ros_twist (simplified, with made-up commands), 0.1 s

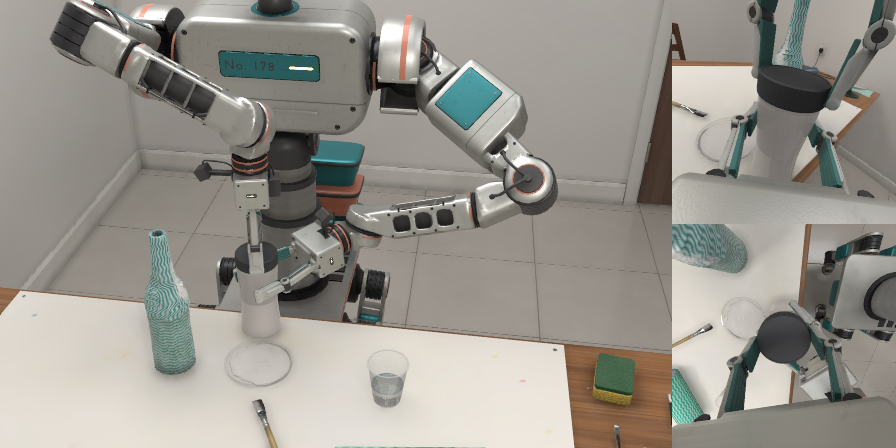R 473 43 177, 0 0 -100, -97 -26 0, 79. L 480 34 111, 68 -72 -15, -73 -68 0, 70. Camera 1717 409 1030, -84 -14 -52, -17 99 -1

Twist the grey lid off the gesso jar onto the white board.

right_twist: {linear: {x: -0.004, y: 0.001, z: 0.006}, angular: {x: -0.01, y: -0.03, z: 1.91}}
right_gripper: {position: 0.069}
left_twist: {linear: {x: 0.000, y: 0.000, z: 0.000}, angular: {x: 0.00, y: 0.00, z: 0.00}}
left_gripper: {position: 0.061}
